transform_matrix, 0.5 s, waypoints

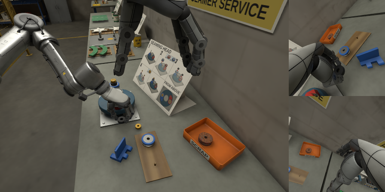R 602 115 1332, 0 0 -100, 100 0 0, 104, tips 9 -10 133, 25 112 135, 7 113 135, -11 113 131. L 498 374 958, 0 0 -100, -98 22 0, 28, tips 15 -28 134, 26 -71 135, 6 -72 135, -11 -45 61. Camera 566 -138 1457, 5 80 -60, 100 -8 -2
right matrix: 0.000 1.000 -0.002 0.602 1.000 0.000 -0.002 0.115 -0.002 -0.002 -1.000 1.332; gripper: 0.104; thumb: 0.009 -0.010 0.133; index: 0.025 0.112 0.135; middle: 0.007 0.113 0.135; ring: -0.011 0.113 0.131
left matrix: -0.216 -0.976 0.003 0.498 -0.976 0.216 -0.003 0.374 0.002 -0.004 -1.000 0.958; gripper: 0.028; thumb: 0.015 -0.028 0.134; index: 0.026 -0.071 0.135; middle: 0.006 -0.072 0.135; ring: -0.011 -0.045 0.061

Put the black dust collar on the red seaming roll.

right matrix: 0.000 1.000 -0.001 0.602 1.000 0.000 -0.001 0.116 -0.001 -0.001 -1.000 1.332
left matrix: -0.158 -0.987 -0.002 0.485 -0.987 0.158 -0.002 0.440 0.003 0.001 -1.000 1.048; gripper: 0.012; thumb: 0.016 -0.048 0.128; index: 0.025 -0.060 0.132; middle: 0.006 -0.062 0.131; ring: -0.011 -0.046 0.060
